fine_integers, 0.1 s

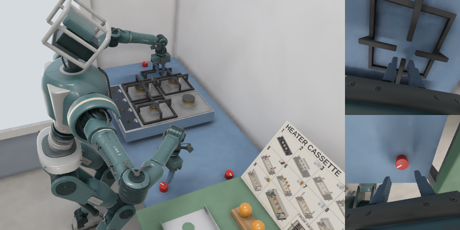R 273 -350 83, -21 -5 -98, 25 -97 -1, 54. L 583 441 58, 0 0 -100, 100 -1 0, 24. Base. Camera -85 -1105 1066, 35 70 -62, 91 -41 6
27287,-35030,8255,30797,3862,-3343,5365,58256,44108,5791,22274,22146,28,2377,0,0,0

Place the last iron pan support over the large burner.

27296,-35011,8275,30797,3860,-3343,5365,58254,44107,5621,22268,22127,56,0,-1,-1,0
